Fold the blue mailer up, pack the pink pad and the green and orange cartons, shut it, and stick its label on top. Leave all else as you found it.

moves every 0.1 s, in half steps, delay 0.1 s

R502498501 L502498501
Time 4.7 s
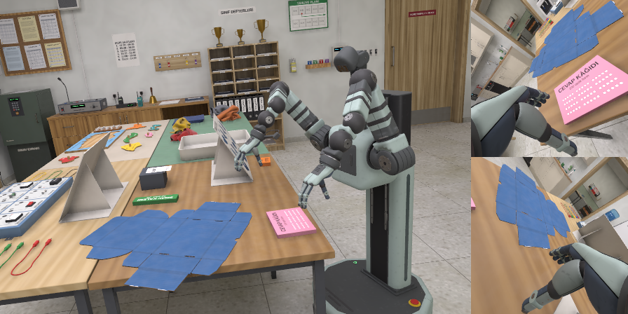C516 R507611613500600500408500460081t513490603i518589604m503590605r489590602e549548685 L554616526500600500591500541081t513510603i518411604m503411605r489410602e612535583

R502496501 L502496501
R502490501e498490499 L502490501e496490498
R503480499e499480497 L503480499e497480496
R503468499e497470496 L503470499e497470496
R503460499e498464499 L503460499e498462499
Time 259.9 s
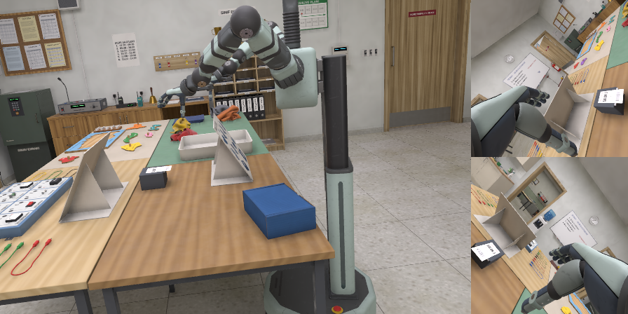C516 R455547716459591492411458484081t513489603i518589604m503589606r489590602e550477754 L437546610463591521579542456081t512511603i518411604m504410605r490410602e514479540

hold
hold
hold
hold
hold
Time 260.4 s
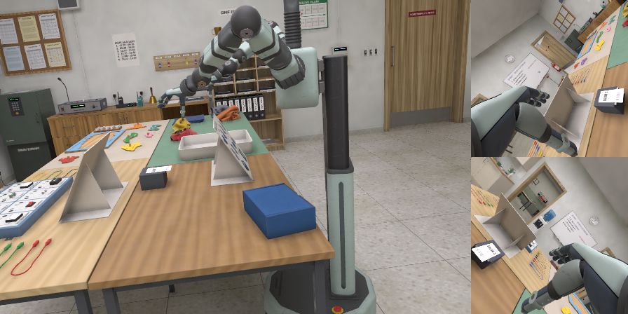C516 R455547716459591492411458484081t513489603i518589604m503589606r489590602e550477754 L437546610463591521579542456081t512511603i518411604m504410605r490410602e514479541

hold
L498530521504502505500t500499500i500501500m500502500r500502500
L488562548508506511500t500495501i500505501m500505500r500506500
L484578559510508512500t500492501i500508501m500509500r500509500
L482576559509506514500t500490501i500510501m500510500r500511500
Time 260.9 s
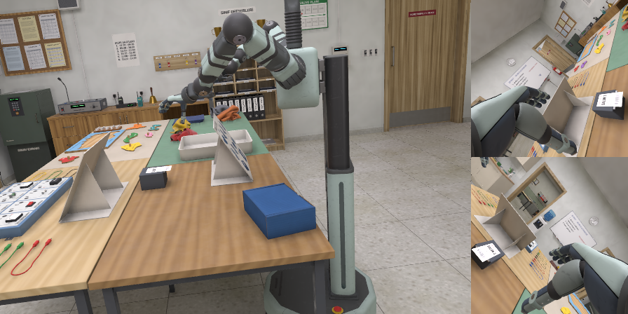C516 R455546715458591493411458484081t513489603i518589604m503589606r489590602e550477754 L435554616460588525576547455081t513508604i518414605m504414605r490414602e507483543

L485576558509506514500t500489500i500510500m500511500r500511500
L488576557509506514500t500489500i500510500m500511500r500511500
L489576558511508513500t500489500i500511500m500512500r500511500
L487574559511508513500t500493500i500511500m500511500r500507500
L484576559510508515500t500494500i500505500m500505500r500505500
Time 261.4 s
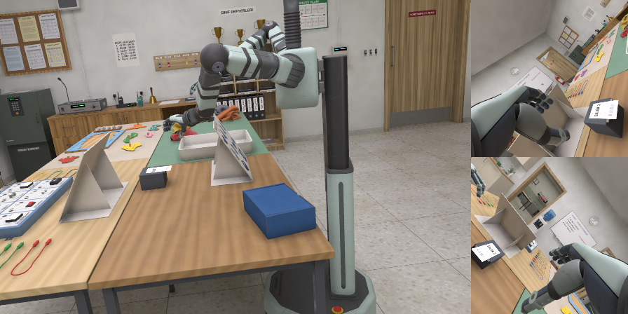C516 R455546716458591492411458484081t513489603i518589604m503589606r489590602e550477754 L430574632452580535567559455049t513492604i518430605m504431605r490431602e487502554

L484576559509506514500t500495500i500505500m500504500r500504500
L487576559509506514500i500502500
L487576559510508515500t500499500i500501500m500501500
L487576559510508515500t500494500i500504500m500502500
L487570554510506512500t500498500i500501500m499500500
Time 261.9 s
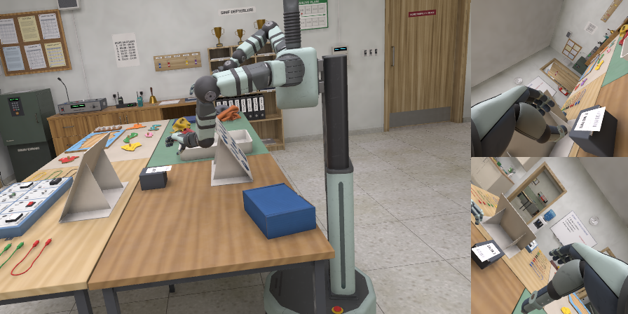C516 R455547716459591492411458484081t513489603i518589604m503589606r489590602e550477754 L425594648445571544555571456038t513487604i518436605m504436605r490435602e477527572

L495542536507504508500t500494500i500504500m500502500
Lt500501500i500499500m499500500
L501498498
L502498496m500499500
Li500499500
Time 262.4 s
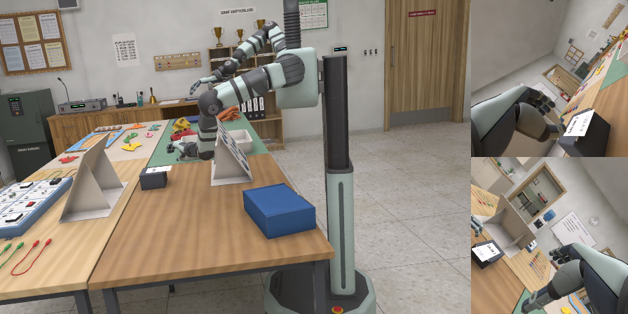C516 R455546716459591492411458484081t513489603i518589604m503589606r489590602e550477754 L423602655443566548551575457035t513484604i518437605m503437605r490435602e478540581

L501504498
L499530502
L495558504
L494574508
L491568509498502499500
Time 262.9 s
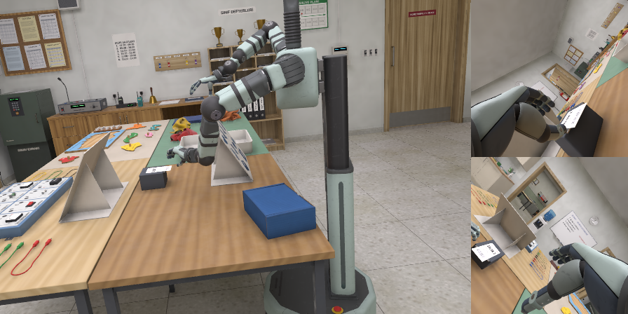C516 R455546716459591492411458484081t513489603i518589604m503589606r489590602e550477754 L422610656443567548551575457036t512485604i518437605m503436605r490435602e479546584

L486548513
L479526518500500500500
L475510521
L475500521
L475496521
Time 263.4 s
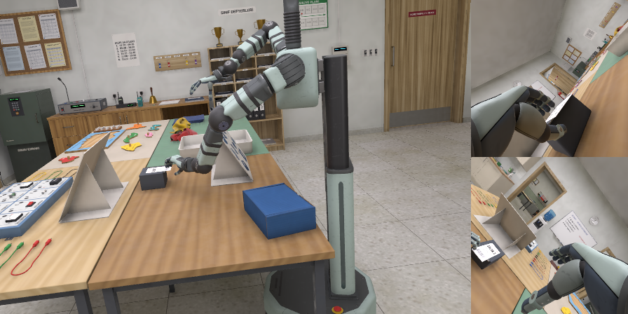C516 R455546716459591492411458484081t513489603i518589604m503589606r489590602e550477754 L416620660444567548551574456036t512485604i518437605m503436605r490435602e484558592

L478498520
L489498512
hold
L501496498
hold
hold
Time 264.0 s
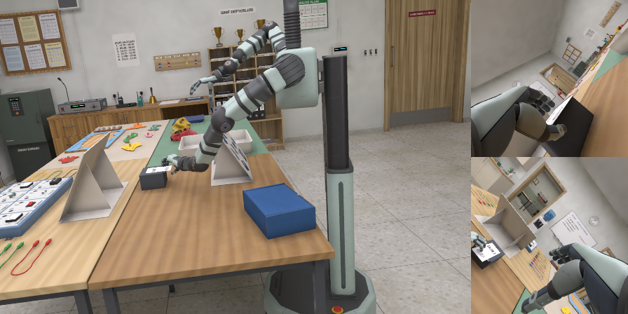C516 R455547716459591492411458484081t513489603i518589604m503589606r489590602e550477754 L412620664444568548551574456036t512485604i518437605m503436605r490435602e486560597

hold
hold
hold
L504496497
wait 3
L501500498502500501500t500496500i500504500m500503500r500503500
Lt500495500i500505500m500505500r500505500
